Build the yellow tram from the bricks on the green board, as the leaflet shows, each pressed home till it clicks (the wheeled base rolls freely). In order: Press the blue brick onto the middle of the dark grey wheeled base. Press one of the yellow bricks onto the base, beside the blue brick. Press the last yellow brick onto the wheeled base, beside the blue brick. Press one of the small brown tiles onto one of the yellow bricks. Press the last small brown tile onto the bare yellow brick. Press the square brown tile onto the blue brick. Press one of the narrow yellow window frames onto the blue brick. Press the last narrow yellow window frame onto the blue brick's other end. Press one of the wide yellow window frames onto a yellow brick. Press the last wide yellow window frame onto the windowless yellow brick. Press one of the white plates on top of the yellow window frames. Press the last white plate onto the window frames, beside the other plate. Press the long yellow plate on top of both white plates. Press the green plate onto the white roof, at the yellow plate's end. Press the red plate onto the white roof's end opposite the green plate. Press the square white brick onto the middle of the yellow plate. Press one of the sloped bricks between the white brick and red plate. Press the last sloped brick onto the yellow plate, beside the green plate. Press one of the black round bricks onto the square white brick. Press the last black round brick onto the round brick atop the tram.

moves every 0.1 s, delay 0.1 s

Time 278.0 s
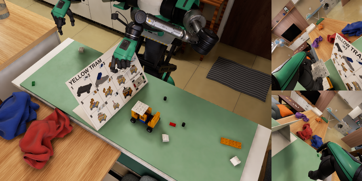C552 R411669487501600500449500414047t515504624i515589625m506543574r490540566l479539559e402671573 L482669418500600500555500584036t516488613i516420613m506455563r490457556l478458551e573657446

hold
hold
hold
hold
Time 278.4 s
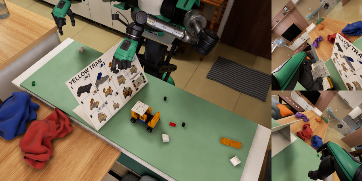C552 R411669486500600500449500414047t515504624i515589625m506543574r490540566l479539559e402671573 L482669418500600500555500584036t516488613i516420613m506455563r490457556l478458551e573657446

hold
L506506497
L511514493501500501500
L518523488
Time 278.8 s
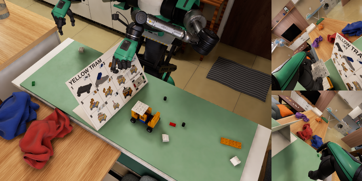C552 R411669486500600500449500414047t515504624i515589625m506543574r490540566l479539559e402671573 L484671417500600500555500584036t516488613i516420613m506455563r490457556l478458551e576658446

L523530485502500501500
L526534483502500502500
L527535483502500502500
L528535483502500501500
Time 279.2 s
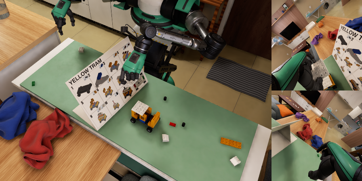C552 R411669486500600500449500414047t515504624i515589625m506543574r490540566l479539559e402671573 L493684410497600502555499584036t516488613i516420613m506455563r490457556l478458551e588666448

L528535482502501501500
L527535482502501502500e527509510
L527535482502500502500
L527536483502500501500
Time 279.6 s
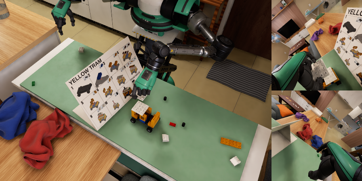C552 R411669486500600500449500414047t515504624i515589625m506543574r490540566l479539559e402671573 L505700403495600506555498583036t516488613i516420613m506455563r490457556l478458551e600671452

L526537484502500501500
L522535486502500502500
L517531488
L510525493
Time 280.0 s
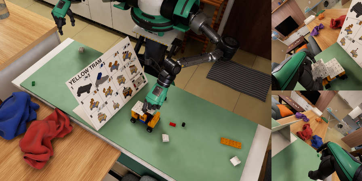C552 R411669486500600500449500414047t515504624i515589625m506543574r490540566l479539559e402671573 L516716396493599509556496583036t516488613i516420613m506455563r490457556l478458551e606675456

L505518497
L501509500
hold
hold
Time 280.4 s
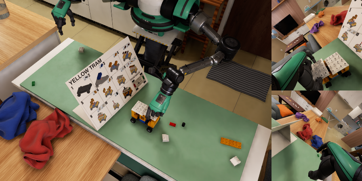C552 R411669486500600500449500414047t515504624i515589625m506543574r490540566l479539559e402671573 L518722395493599509556497583036t516488613i516420613m506455563r490457556l478458551e607676456

hold
L499501500
L498502500501501500500
L498504500
L499505500
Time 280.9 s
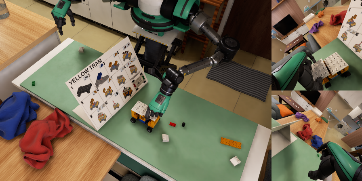C552 R411669486500600500449500414047t515504624i515589625m506543574r490540566l479539559e402671573 L517723395493599510556496583036t516488613i516420613m506455563r490457556l478458551e606676456

L500505500
L500503500
L500502500
L500502501
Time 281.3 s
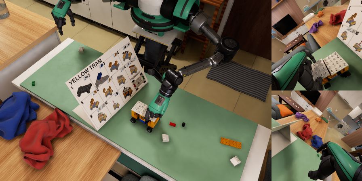C552 R411669486500600500449500414047t515504624i515589625m506543574r490540566l479539559e402671573 L517725395493599510556496583036t516488613i516420613m506455563r490457556l478458551e606677456

L500502501
L500502500
hold
L500502500
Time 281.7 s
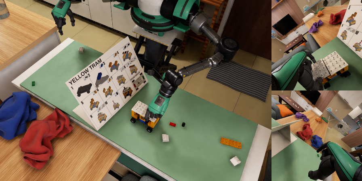C552 R411669486500600500449500414047t515504624i515589625m506543574r490540566l479539559e402671573 L517725395493599510556496583036t516488613i516420613m506455563r490457556l478458551e606677456

L500503500
L500500500
hold
hold
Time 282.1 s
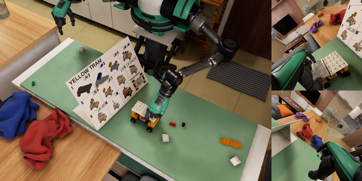C552 R411669486500600500449500414047t515504624i515589625m506543574r490540566l479539559e402671573 L517725395493599510556496583036t515488613i516420612m506455563r490457556l478458551e606677456

hold
hold
hold
L501499500t501487497i501510498
L501498500
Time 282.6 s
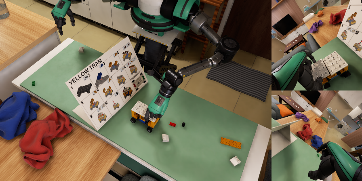C552 R411669486500600500449500414047t515504624i515589625m506543574r490540566l479539559e402671573 L517725395493599510556496583036t515488613i516420612m506455563r490457556l478458551e606677456

L500498501
L498499503
hold
hold
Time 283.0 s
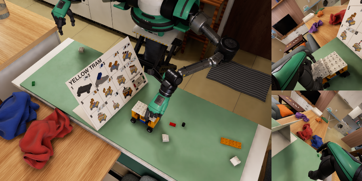C552 R411669486500600500449500414047t515504624i515589625m506543574r490540566l479539559e402671573 L516725396493599510556496583036t516488613i516419613m506455563r490457556l478458551e606677456

L500501500
L501503500
L501503501
hold
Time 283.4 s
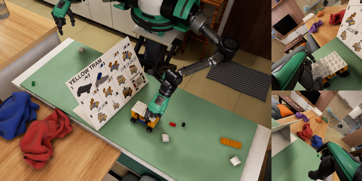C552 R411669486500600500449500414047t515504624i515589625m506543574r490540566l479539559e402671573 L516725396493599509556496583036t516487613i515419613m506455563r490457556l478458551e607677456

L501503502501499500500
L502503502
L501503501
L500502500
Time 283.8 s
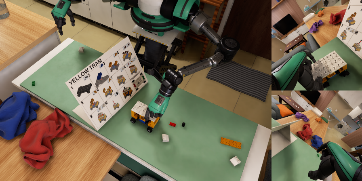C552 R411669486500600500449500414047t515504624i515589625m506543574r490540566l479539559e402671573 L517726396493599510555496583036t516487612i515419613m506455563r490457556l478458551e607677456

hold
hold
L500500500
L501499500t500492499i501509499
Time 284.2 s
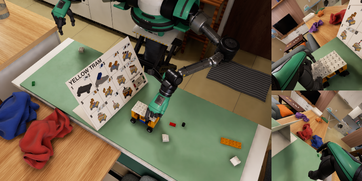C552 R411669486500600500449500414047t515504624i515589625m506543574r490540566l479539559e402671573 L517726396493599510556496583036t516487612i515419613m506455563r490457556l478458551e607677456

Lt500497500i500503500
Lt500501501i500500501
Lt500502502i500498502
Lt500502504i500497504
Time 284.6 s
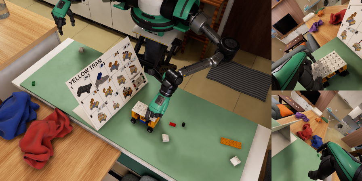C552 R411669486500600500449500414047t515504624i515589625m506543574r490540566l479539559e402671573 L517725396493599510556496583036t516488613i515418614m506455563r490457556l478458551e607677456

Lt500502503
hold
hold
Li500501501
L500496500
